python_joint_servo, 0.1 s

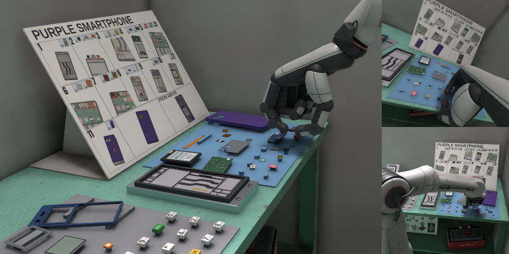R joints 35 -6 123 28 42 -56, 526 -188 799, 6 17 -98, 97 -23 2, 3, tips 24 49 155, 25 85 157, 9 61 105, -14 57 94, -30 56 85. Torso joints 254. Base. Camera 281 654 1098, 47 -83 -30, -88 -47 -5
arm.servo_j([0.615, -0.103, 2.144, 0.494, 0.725, -0.978])
arm.gripper.move(0.003)
arm.move_thumb(0.024, 0.049, 0.155)
arm.move_index(0.025, 0.085, 0.157)
arm.move_middle(0.009, 0.061, 0.105)
arm.move_ring(-0.014, 0.057, 0.094)
arm.move_little(-0.030, 0.056, 0.085)
torso.move(0.254)
base.move(0.000, 0.000, 0.000)

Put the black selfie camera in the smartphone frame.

arm.servo_j([0.596, -0.095, 2.155, 0.509, 0.694, -0.968])
arm.move_thumb(0.024, 0.048, 0.155)
arm.move_index(0.026, 0.084, 0.157)
arm.move_middle(0.008, 0.062, 0.106)
arm.move_ring(-0.014, 0.057, 0.093)
